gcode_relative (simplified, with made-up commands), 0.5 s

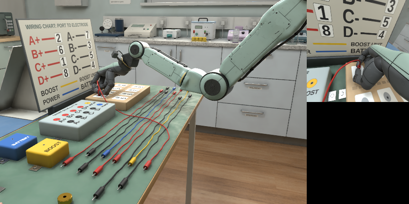R 812 -78 764, 24 38 -89, 88 -47 4, 0, tips 22 43 127, 28 68 130, 8 54 76, -13 52 68. Base. Camera 235 881 1084, 31 -90 -30, -94 -33 1

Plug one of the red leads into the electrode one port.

G91 G1 X-0.1 Y0.0 Z-0.9
M100 (thumb) -1.4 -1.6 0.8
M100 (index) 0.1 1.9 1.1
